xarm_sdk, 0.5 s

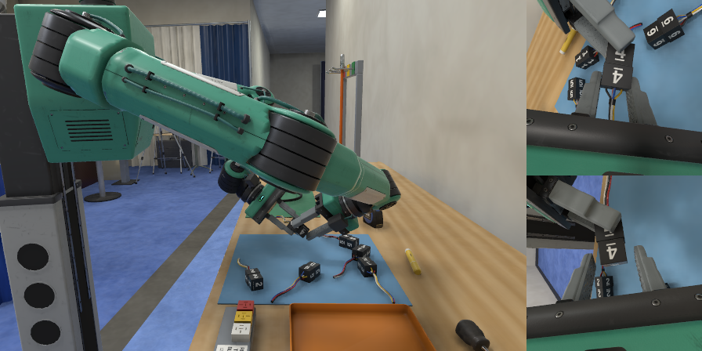R 506 -95 99, -71 44 -55, 68 20 -71, 46. L 490 -53 96, 71 -43 -57, -68 -19 -71, 29. Base. Camera 293 -905 415, 14 97 -21, 99 -15 -2
right.set_servo_cartesian([505.8, -95.2, 99.2, -127.8, -26.0, 76.8])
right.set_gripper_position(355)
left.set_servo_cartesian([490.5, -53.4, 95.5, -128.7, -25.2, -102.4])
left.set_gripper_position(228)
base.move(0.0, 0.0, 0.0)

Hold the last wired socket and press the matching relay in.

right.set_servo_cartesian([542.9, -130.6, 145.9, -128.5, -25.8, 77.8])
right.set_gripper_position(498)
left.set_servo_cartesian([463.5, -38.3, 100.9, -139.6, -30.8, -95.7])
left.set_gripper_position(0)
base.move(0.0, 0.1, 0.0)
